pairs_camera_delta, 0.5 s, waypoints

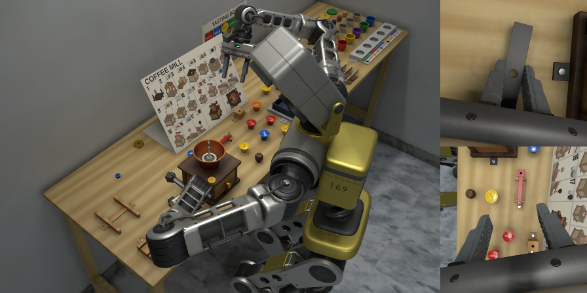R 46 -240 1496, -19 92 33, -91 -29 30, 57. L -126 199 1402, -31 40 87, 75 -46 48, 22. Base. Camera 1140, 0 -71 -70

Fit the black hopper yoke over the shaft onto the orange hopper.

R: position x=+0 y=+0 z=+0 | L: position x=-10 y=-64 z=-35 rotation rx=-0.5 ry=+8.9 rz=+8.7 grip=-22 | base forward=+0 left=+0 turn_left=+0.0
